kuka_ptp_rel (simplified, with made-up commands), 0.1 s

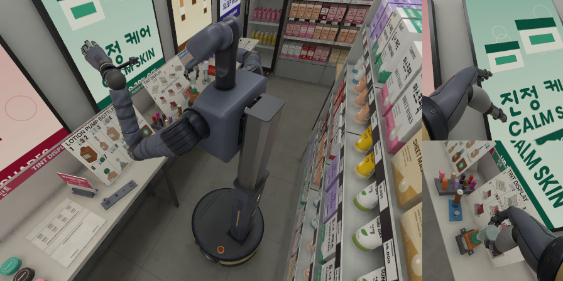R joints 67 65 -62 80 103 -67 -43, 578 -376 1039, 0 -1 -100, 62 78 -1, 34, tips 15 22 124, 24 70 125, 7 72 125, -10 42 56, -22 42 51. L joints 48 8 -8 122 12 -66 29, 611 132 1367, 82 -41 -41, -50 -16 -85, 96, tips 15 12 123, 21 -106 124, 4 -106 125, -13 -107 122, -28 -104 102. Torso joints 763. Base. Camera -308 520 1731, 44 -53 -72, -79 -62 -3

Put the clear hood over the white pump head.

R: PTP_REL {A1 -0.93, A2 0.47, A3 0.15, A4 0.66, A5 0.18, A6 1.34, A7 -0.44}
R: GRIP(19.1)
